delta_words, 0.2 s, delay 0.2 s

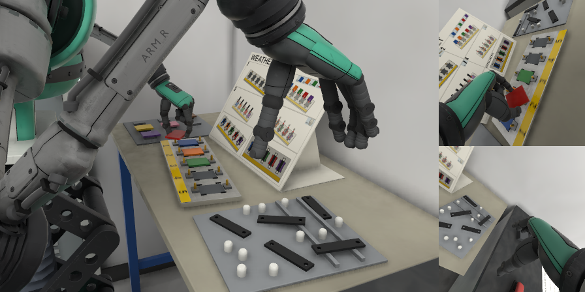R 97 148 410, 0 100 0, 91 0 41, 96, tips 15 -12 123, 21 106 124, 4 106 125, -13 107 122, -28 104 102. L -110 335 992, 1 100 3, -93 0 37, 25, tips 15 -18 124, 15 -72 125, 7 -45 63, -10 -42 56, -22 -41 51. Base. Camera 413, 0 35 94, 100 0 0

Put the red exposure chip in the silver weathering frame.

R right 0 L right 23 up 1 near 38 cw 18 close 15t501485498i502514497m500501501r500501500l500500500 B500500500
